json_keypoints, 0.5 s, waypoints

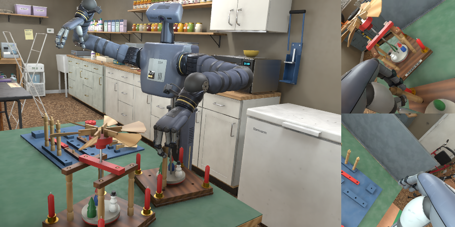R 461 -228 412, 0 0 -100, 100 0 0, 96, tips 15 -12 123, 21 106 124, 4 106 125, -13 107 122, -28 104 102. L 625 525 147, 2 1 -100, -100 5 -2, 7, tips 15 -33 124, 23 -54 125, 6 -57 125, -10 -42 56, -22 -42 51. Base. Camera 1237 1057 466, -74 -63 -24, -66 75 5
{"right": {"points": [461.2, -228.2, 532.3, 403.1, -228.1, 412.4, 519.1, -228.2, 412.2], "thumb": [15.0, -12.0, 123.1], "index": [21.1, 105.7, 124.2], "middle": [4.0, 106.3, 125.3], "ring": [-12.5, 106.7, 121.6], "little": [-28.1, 104.4, 102.2]}, "left": {"points": [622.1, 523.3, 267.1, 611.3, 525.8, 146.8, 638.6, 524.4, 147.4], "thumb": [14.8, -33.0, 124.0], "index": [23.3, -54.1, 125.5], "middle": [5.9, -56.7, 125.3], "ring": [-10.1, -42.4, 56.0], "little": [-21.8, -41.5, 51.0]}, "base": [0.0, 0.0, 0.000]}

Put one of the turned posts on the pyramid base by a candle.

{"right": {"points": [461.2, -228.5, 532.3, 403.1, -228.4, 412.3, 519.1, -228.5, 412.2]}, "left": {"points": [622.6, 523.7, 256.0, 615.4, 525.9, 135.8, 635.4, 524.9, 136.3], "thumb": [15.1, -39.8, 122.1], "index": [22.6, -51.2, 124.3], "middle": [5.7, -52.5, 123.7], "ring": [-10.2, -42.7, 55.6], "little": [-21.4, -41.3, 51.7]}}
